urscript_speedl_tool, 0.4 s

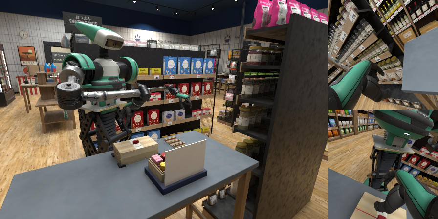R -222 315 896, -29 95 -16, -52 -2 86, 60, tips 15 9 124, 24 84 125, 6 84 125, -10 40 66, -21 40 60. L 188 332 1308, 31 94 -16, -82 35 46, 27, tips 15 -18 125, 15 -76 126, 6 -43 74, -10 -40 66, -21 -39 59. Base. Camera 518, 0 26 97, 100 -1 0

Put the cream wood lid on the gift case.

halt
